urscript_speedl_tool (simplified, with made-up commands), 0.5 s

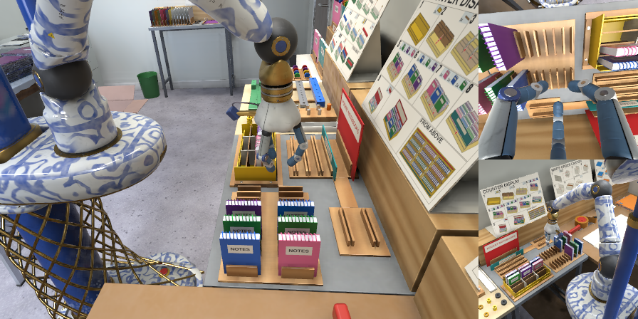R 63 366 547, 3 100 4, 64 -5 77, 38, tips 0 -27 147, 23 14 147, -23 14 147. Base. Camera 507, -3 55 83, 100 6 0

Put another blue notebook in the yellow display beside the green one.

speedl(in_tool([-0.130, -0.106, 0.015, 0.06, 0.03, -1.05]), a=5)
rq_move(187)
set_thumb([0.000, 0.000, 0.000])
set_index([0.000, 0.000, 0.000])
set_middle([0.000, 0.000, 0.000])
set_base([0.000, 0.000, 0.000])
